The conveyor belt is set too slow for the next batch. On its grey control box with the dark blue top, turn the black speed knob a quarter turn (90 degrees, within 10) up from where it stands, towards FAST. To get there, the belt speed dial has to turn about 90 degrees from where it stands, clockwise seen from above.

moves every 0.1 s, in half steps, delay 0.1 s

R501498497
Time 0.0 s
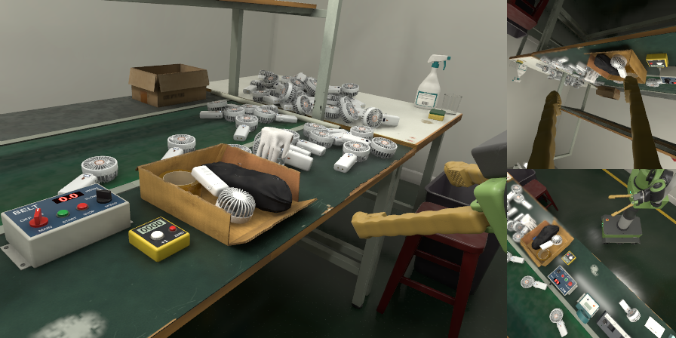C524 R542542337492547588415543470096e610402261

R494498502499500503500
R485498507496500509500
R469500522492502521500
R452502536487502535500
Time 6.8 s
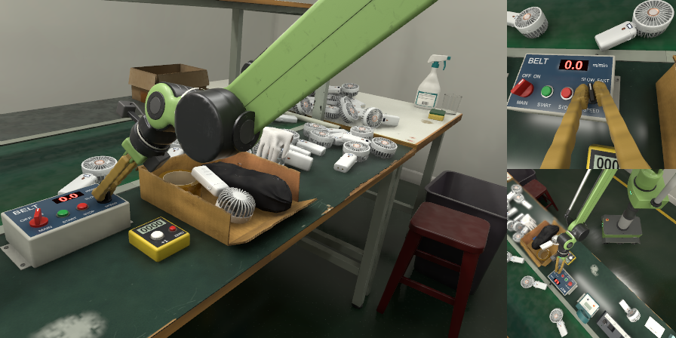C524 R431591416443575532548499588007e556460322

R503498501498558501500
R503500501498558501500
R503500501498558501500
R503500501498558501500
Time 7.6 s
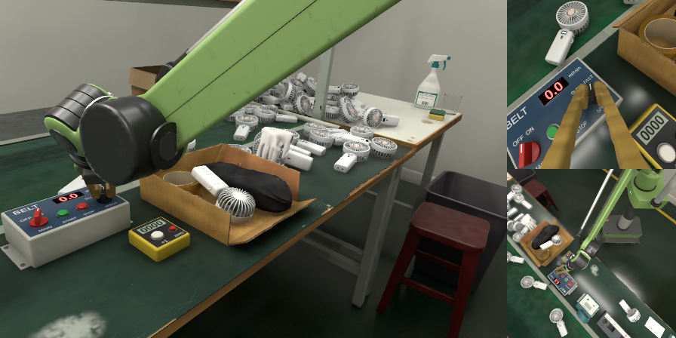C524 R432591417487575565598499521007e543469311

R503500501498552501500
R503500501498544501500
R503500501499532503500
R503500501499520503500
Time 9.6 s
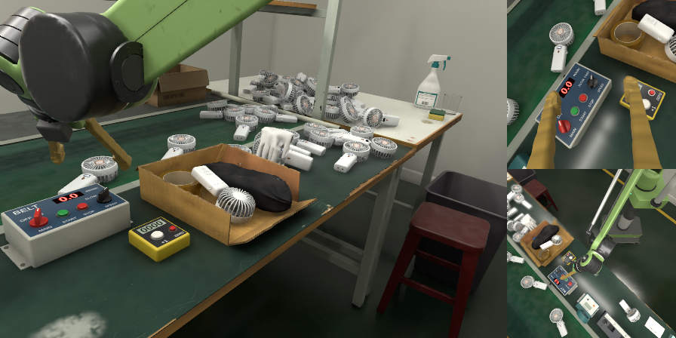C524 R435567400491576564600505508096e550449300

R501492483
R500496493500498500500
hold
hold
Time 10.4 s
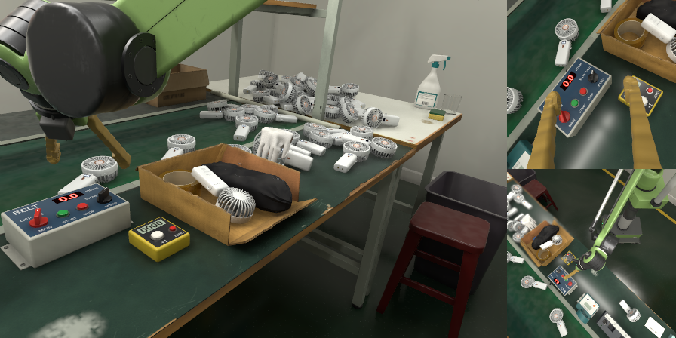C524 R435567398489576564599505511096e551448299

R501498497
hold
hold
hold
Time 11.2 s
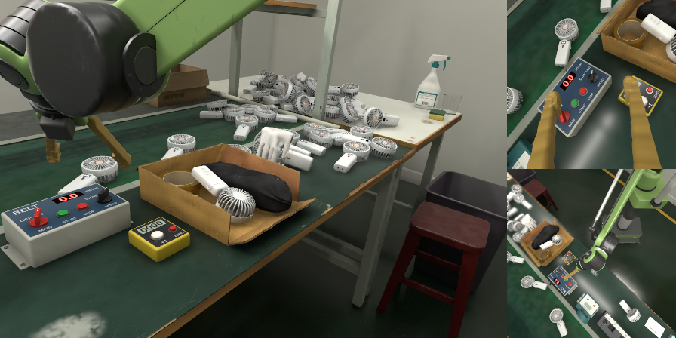C524 R435567398489576564599505511096e551448299

hold
hold
hold
hold
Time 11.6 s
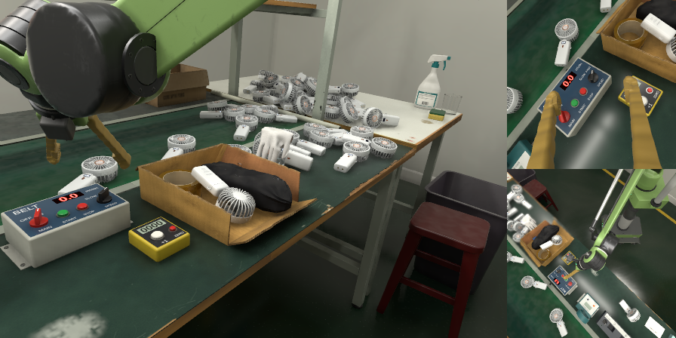C524 R435567398489576564599505511096e551448299

done
